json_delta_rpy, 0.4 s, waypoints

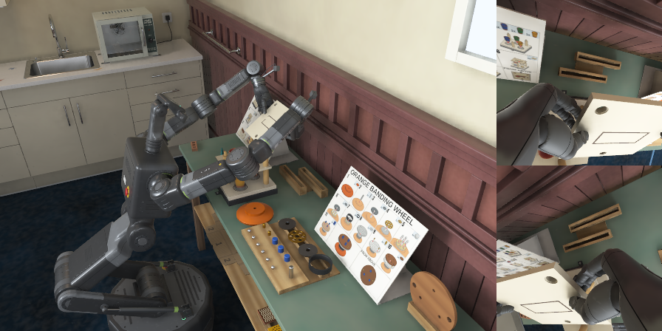R 630 -135 341, -29 89 -35, 52 -16 -84, 4, tips 14 34 123, 23 52 125, 7 54 124, -10 43 56, -22 42 51. L 627 43 335, -42 -81 -42, -55 -14 82, 4, tips 13 -35 123, 23 -53 125, 1 -55 123, -10 -43 56, -22 -42 51. Base. Camera -83 -1590 1120, 30 81 -51, 93 -37 -4

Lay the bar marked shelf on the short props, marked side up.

{"right": {"position": {"x": -49.8, "y": 20.6, "z": -15.0}, "rotation": {"roll": 0.1, "pitch": 15.3, "yaw": 0.0}, "grip": 0.00, "thumb": {"thumb_x": 7.1, "thumb_y": 38.6, "thumb_z": -20.9}, "index": {"index_x": -3.7, "index_y": -19.4, "index_z": -10.1}, "middle": {"middle_x": -2.0, "middle_y": -21.0, "middle_z": -14.0}, "ring": {"ring_x": -0.1, "ring_y": 0.2, "ring_z": -0.3}, "little": {"little_x": 0.6, "little_y": -0.8, "little_z": 0.7}}, "left": {"position": {"x": -51.0, "y": 25.1, "z": -14.1}, "rotation": {"roll": 0.2, "pitch": 15.7, "yaw": -0.2}, "grip": 0.00, "thumb": {"thumb_x": 8.4, "thumb_y": -35.3, "thumb_z": -19.0}, "index": {"index_x": -4.7, "index_y": 22.2, "index_z": -11.9}, "middle": {"middle_x": 4.2, "middle_y": 14.4, "middle_z": -8.4}, "ring": {"ring_x": -0.3, "ring_y": 0.5, "ring_z": -0.3}, "little": {"little_x": 0.4, "little_y": 0.0, "little_z": -0.1}}}
